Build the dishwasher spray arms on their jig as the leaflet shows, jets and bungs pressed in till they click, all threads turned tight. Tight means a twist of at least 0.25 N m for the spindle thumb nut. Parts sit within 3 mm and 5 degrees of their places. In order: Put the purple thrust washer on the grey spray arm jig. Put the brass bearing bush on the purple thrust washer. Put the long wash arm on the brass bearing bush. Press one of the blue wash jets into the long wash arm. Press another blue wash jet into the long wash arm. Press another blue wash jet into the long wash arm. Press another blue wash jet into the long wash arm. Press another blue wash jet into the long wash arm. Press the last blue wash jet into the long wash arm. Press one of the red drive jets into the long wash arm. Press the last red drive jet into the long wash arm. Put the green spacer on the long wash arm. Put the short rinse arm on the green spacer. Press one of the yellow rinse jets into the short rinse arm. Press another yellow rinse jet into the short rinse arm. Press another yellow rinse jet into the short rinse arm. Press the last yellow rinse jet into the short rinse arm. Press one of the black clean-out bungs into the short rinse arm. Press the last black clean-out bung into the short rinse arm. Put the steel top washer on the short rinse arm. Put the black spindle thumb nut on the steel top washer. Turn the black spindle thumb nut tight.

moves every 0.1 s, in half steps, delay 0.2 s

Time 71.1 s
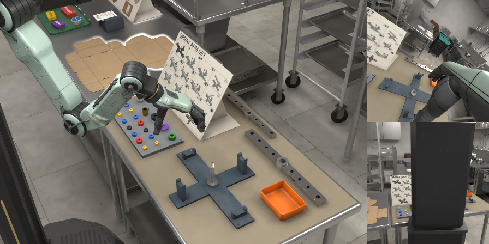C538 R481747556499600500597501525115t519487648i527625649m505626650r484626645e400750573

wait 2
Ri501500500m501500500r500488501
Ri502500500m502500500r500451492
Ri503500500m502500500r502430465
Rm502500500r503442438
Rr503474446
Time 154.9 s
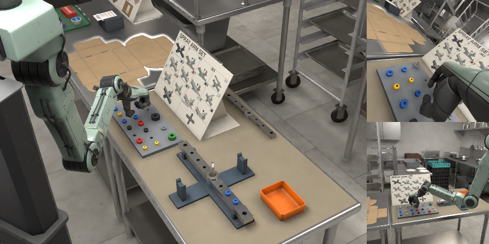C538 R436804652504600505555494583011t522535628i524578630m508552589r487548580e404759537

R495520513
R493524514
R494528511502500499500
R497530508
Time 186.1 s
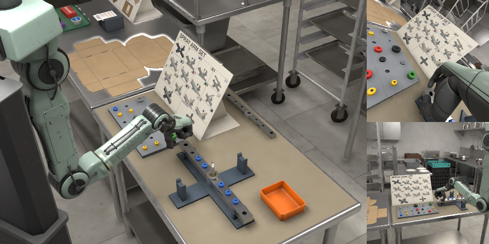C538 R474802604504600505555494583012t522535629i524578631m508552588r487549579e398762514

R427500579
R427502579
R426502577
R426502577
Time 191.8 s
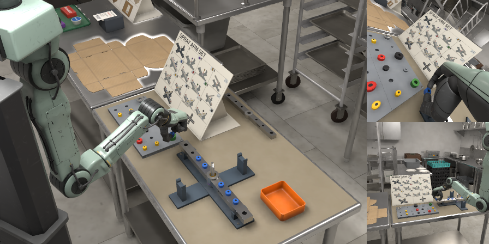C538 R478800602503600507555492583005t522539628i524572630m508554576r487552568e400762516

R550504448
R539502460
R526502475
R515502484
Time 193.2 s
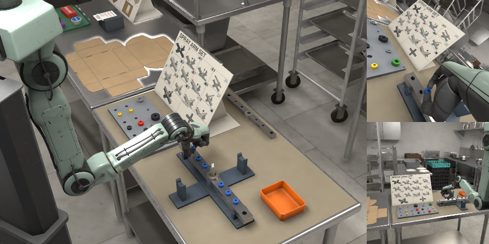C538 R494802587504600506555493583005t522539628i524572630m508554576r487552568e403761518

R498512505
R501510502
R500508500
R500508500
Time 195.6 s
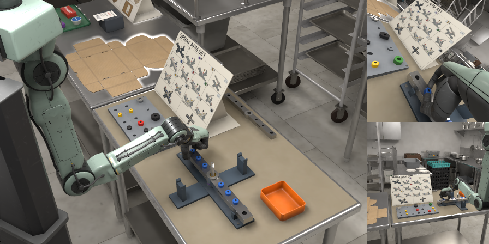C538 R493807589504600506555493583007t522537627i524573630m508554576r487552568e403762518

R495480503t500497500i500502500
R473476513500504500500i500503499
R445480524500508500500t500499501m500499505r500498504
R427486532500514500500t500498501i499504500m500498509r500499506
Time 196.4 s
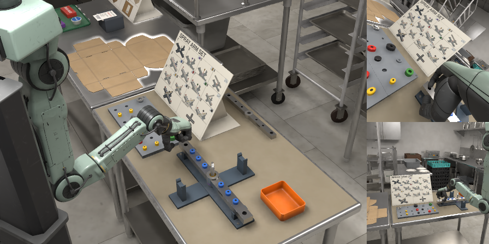C538 R473801597505600504568493573014t522533628i523579630m508552586r487550575e393761510

R429502531503522501500i500501500
R429504531501520502500
R428506534501520502500r500500501
R428506534501522502500
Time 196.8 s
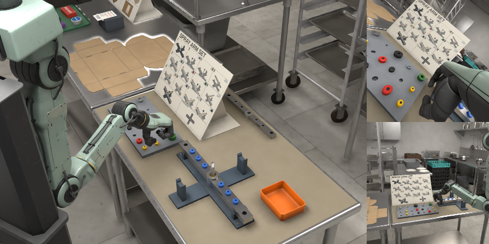C538 R457802604506600504579492561014t522533628i523580630m508552589r487549579e394761504

R437506530499518503500
R449506524499510503500
R466506516
R478504510501502502500
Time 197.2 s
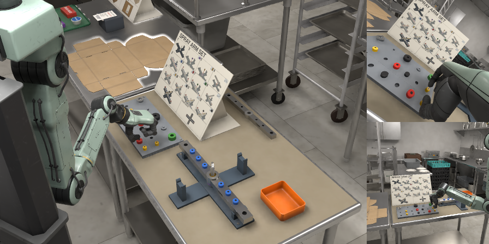C538 R443803611507600503586492550014t522533628i523580630m508552589r487549580e397761506

R489502505
hold
hold
hold
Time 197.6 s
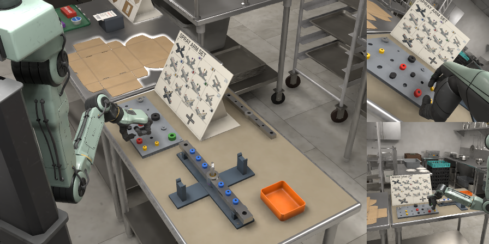C538 R440804612507600504587493549014t522533628i523580630m508552589r487549580e398761507

hold
R502508508
R503518516
R501526517
R501528513
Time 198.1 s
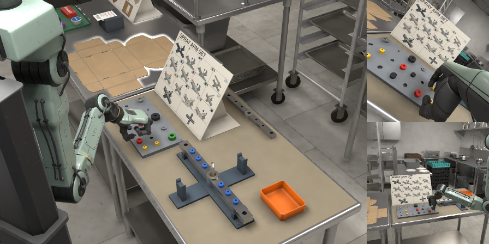C538 R440805613506600504587493549014t522533628i523580630m508552589r487549580e398761509

R501530506
R501532502
R500526500
R500518500t500501500i500499500
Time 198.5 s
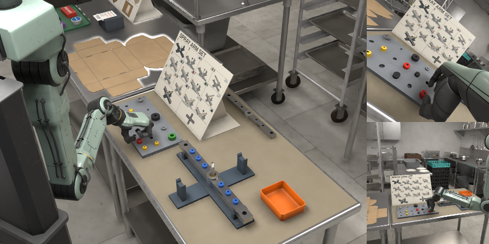C538 R441811616506600503587493549014t522533628i523580630m508552589r487549580e398761510

R500510500t500505500i500495500
hold
R499500498i501495500
Rt500499499i500498499
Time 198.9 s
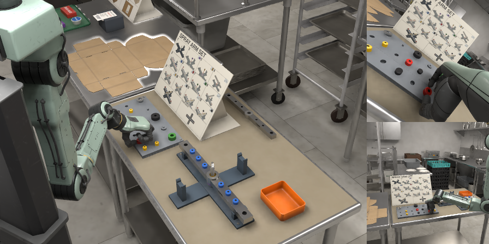C538 R441815616506600504587493549010t522535628i523577630m508552589r487549580e398761510

Rt500505497i501494497m500500498r500500497
Rt501511495i502489494m500500496r500500496
Rt501513495i502488494
R500488500t501513495i502487495m500500496r500500497
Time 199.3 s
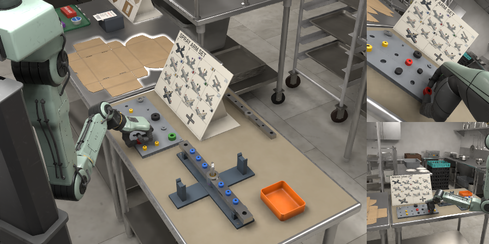C538 R441815615506600504587493549008t522537628i524575630m508552588r487549578e398761510

R502474499m500500496r500500497
R512452492t502513495m500500496r500500497
R525434484t502513494m500500496r500500497
R546428472498500501500m500500496r500501497
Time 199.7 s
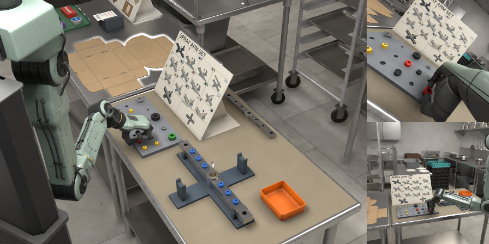C538 R441811615506600504587493549007t522537628i524574630m508552582r487549574e398761509

R563432459
R571440449m500501497r500501497
R573450444
R576458440
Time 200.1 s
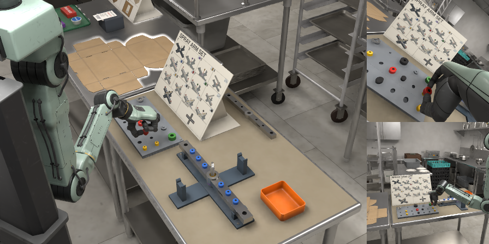C538 R452795608505600503587494549007t523537628i524574630m508552578r487550570e396761508

R577462437m500501499r499502498
R577468433
R576474431
R574478428
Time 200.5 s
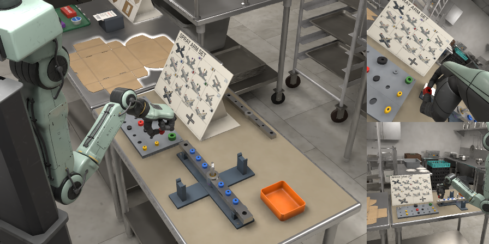C538 R469786595505600504587494549008t523537628i524574630m508554576r486551568e394761509

R575482425
R573486424
R572490422
R568494419
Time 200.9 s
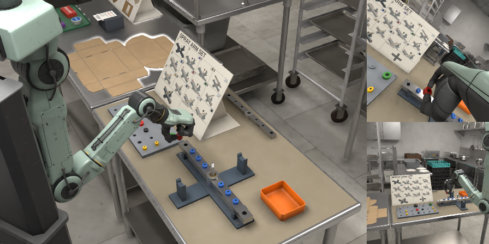C538 R488781576505600504587494550008t523537628i524574630m508554576r486552567e395761513

R567498418
R565502417
R564506415
R561510414
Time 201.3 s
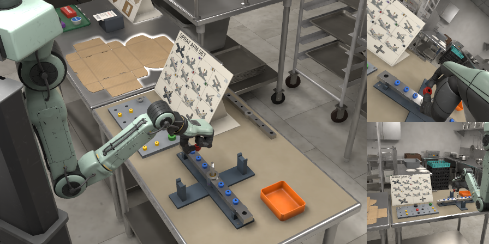C538 R501781560505600504587493550008t523537628i524574630m508554576r486552567e401762516

R558514413
R556518412
R556524412
R551530412
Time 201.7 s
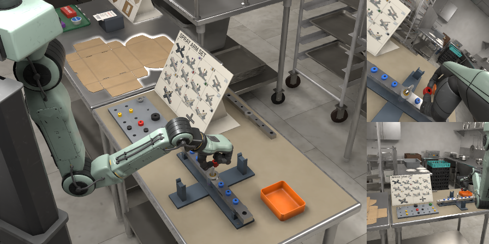C538 R515783541505600504587493550008t523537628i524574630m508554576r486552567e410761516

R548534413
R543540422
R537542434
R529540449
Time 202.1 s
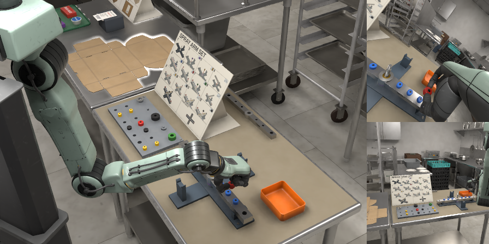C538 R526790522505600504587493550008t523537628i524574630m508554576r486552567e419760512

R522536463
R514526478
R507516488
hold
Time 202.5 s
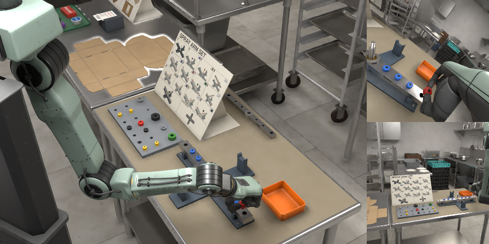C538 R533799512505600504587493550008t523537628i524574630m508554576r486552567e424758510

R500502500
hold
hold
hold
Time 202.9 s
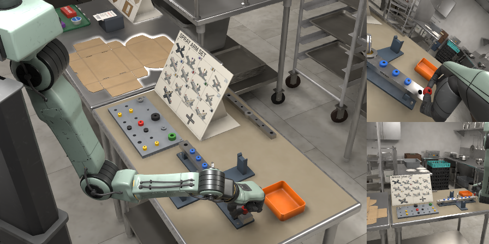C538 R533800511506600504587493549008t523537628i524574630m508554576r486552567e424758510

R500504509
R501510515
R500514513
R501514511
R501512506499500498500
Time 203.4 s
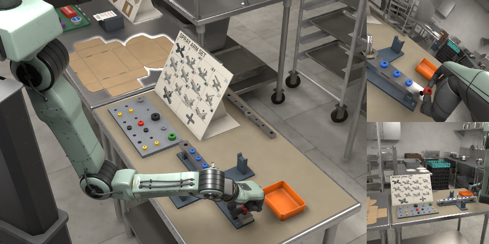C538 R533802513506600504587493549008t523537628i524574630m508554576r486552567e423759510

R501510502
R500508500
R500508500
R500510500
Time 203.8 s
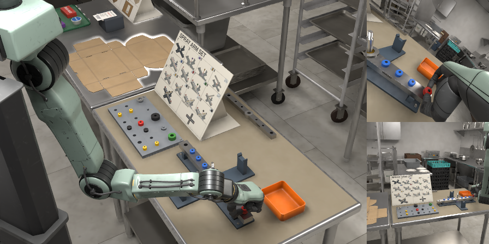C538 R534804514506600503587493549008t523537628i524574630m508554576r486552567e423759511

R500510500
R498510501
hold
hold
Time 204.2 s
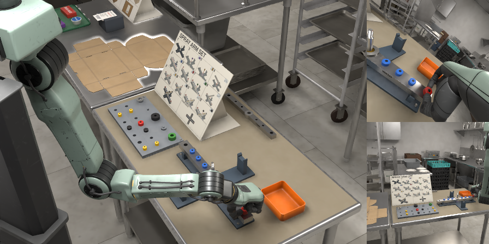C538 R534805514507600503587493549008t523537628i524574630m508554576r486552567e422759511

hold
R500512500t502516493i503485493
R500518500t502518492i503484492
R498520501
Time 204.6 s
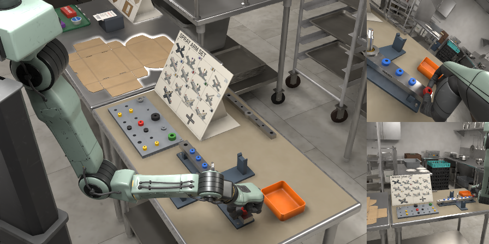C538 R534805514507600503587492549008t523537628i524574630m508554576r486552567e422759511

R499524503i503483492
R499526503
R498524501
hold
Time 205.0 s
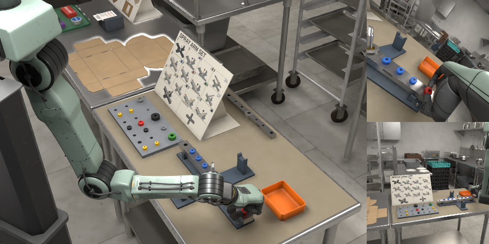C538 R534807514507600503587492549008t522537627i524574629m508554576r486552567e422759511

R498524501
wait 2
R498516501
R498510501499500503500t501514495i502487494
R498506501t501505498i501495498
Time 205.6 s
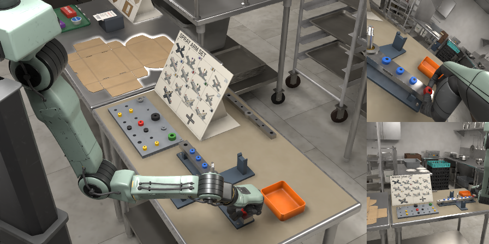C538 R534807514507600503587492549008t523537627i524574629m508554576r486552567e422759511

R498502501t500499500i500499500
R498500501i500501500
R498498501t500498500
R498490501i500501500
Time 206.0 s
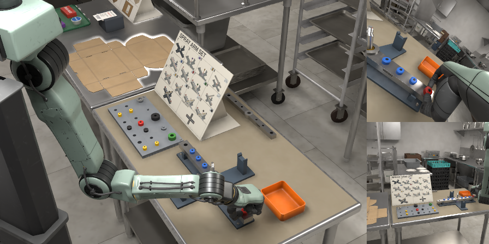C538 R534807514506600503587493549010t522536627i524576630m508554576r486552567e422759511

R497476504t500497500i500502500
R490456516
R480444532i500502500m500499506r500498505
R463448553500498500500t500500501m500499507r501496508
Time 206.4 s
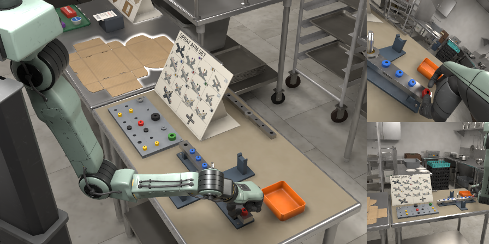C538 R533801515506600503587493549014t522533627i524578630m508554576r486552567e422759511

R448458573501494502500i499501501m500500507r501497509
R443468582501492502500m499500507r500499507
R442476583500490500500i500501500m499499506
R440482584501490502500m500499505r500500503
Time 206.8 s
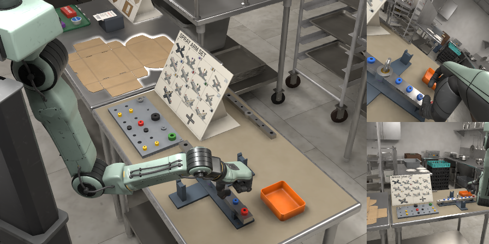C538 R522791529506600503585493552014t522533628i523579631m508553584r487548577e413761515

R441484585503490501500m500500502
R441486585503490501500m500500501
R441490585503488501500
R441494585501488502500
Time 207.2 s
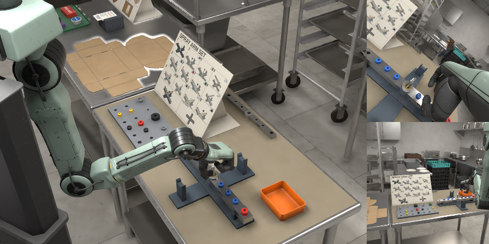C538 R509787548506600503581493558014t522533628i523580630m508552589r487548580e403761516

R441496585501490502500
R441496585503490501500
R440498588502490499500
R439500586502488499500
